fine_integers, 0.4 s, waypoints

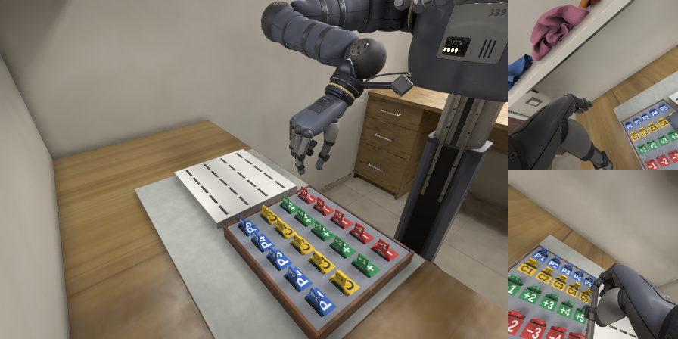R 546 -81 1043, 7 -1 -100, 98 -18 7, 16, tips 15 25 125, 15 69 126, 6 43 74, -10 40 66, -21 40 58. L 580 82 1328, 0 0 -100, -100 0 0, 96, tips 15 12 123, 21 -106 124, 4 -106 125, -13 -107 122, -28 -104 102. Base. Camera 917 211 1325, -52 -67 -53, -78 63 -3
54560,-8102,104346,23753,19753,770,1601,1481,2504,12466,1527,6901,12568,647,4309,7435,-990,4036,6613,-2133,4038,5839,58023,8171,132780,22213,-22195,-24,9600,1501,1198,12309,2112,-10565,12424,398,-10618,12530,-1257,-10691,12154,-2815,-10436,10223,0,0,0

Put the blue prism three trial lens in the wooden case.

46600,-10622,106323,23781,19768,634,1646,1491,2503,12467,1520,6879,12563,642,4321,7459,-991,4037,6616,-2147,3935,5929,58017,8157,132841,22218,-22201,-16,9600,1501,1196,12309,2112,-10563,12425,398,-10616,12531,-1257,-10692,12153,-2815,-10435,10223,-24,-1,-1
